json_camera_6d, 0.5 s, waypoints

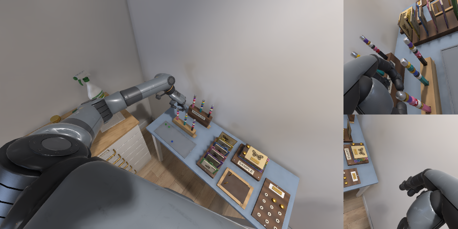R 708 230 73, 1 80 60, 13 -59 80, 96, tips 17 -13 122, 29 106 123, 6 107 125, -18 107 121. L 42 -36 781, -1 59 81, -97 -20 13, 9, tips 17 -28 107, 25 -63 109, 6 -44 67, -13 -41 59. Base. Head 22 53. Camera 1559, 0 -60 -80
{"right": {"position": [0.708, 0.230, 0.073], "rotation": [-0.992, -0.065, 0.109, 0.127, -0.593, 0.795], "gripper": 0.096, "thumb": [0.017, -0.013, 0.122], "index": [0.029, 0.106, 0.123], "middle": [0.006, 0.107, 0.125], "ring": [-0.018, 0.107, 0.121]}, "left": {"position": [0.042, -0.036, 0.781], "rotation": [-0.243, 0.780, -0.577, -0.970, -0.204, 0.133], "gripper": 0.009, "thumb": [0.017, -0.028, 0.107], "index": [0.025, -0.063, 0.109], "middle": [0.006, -0.044, 0.067], "ring": [-0.013, -0.041, 0.059]}, "base": [0.000, 0.000, 0.000], "head": [0.381, 0.923]}

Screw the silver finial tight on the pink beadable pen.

{"right": {"position": [0.709, 0.230, 0.073], "rotation": [-0.992, -0.065, 0.110, 0.127, -0.593, 0.795], "gripper": 0.096, "thumb": [0.017, -0.013, 0.122], "index": [0.029, 0.106, 0.124], "middle": [0.006, 0.107, 0.125], "ring": [-0.018, 0.107, 0.121]}, "left": {"position": [0.039, -0.034, 0.778], "rotation": [0.721, 0.558, -0.411, -0.693, 0.570, -0.441], "gripper": 0.010, "thumb": [0.017, -0.028, 0.107], "index": [0.025, -0.065, 0.109], "middle": [0.006, -0.044, 0.075], "ring": [-0.013, -0.041, 0.066]}, "base": [0.000, 0.000, 0.000], "head": [0.380, 0.922]}
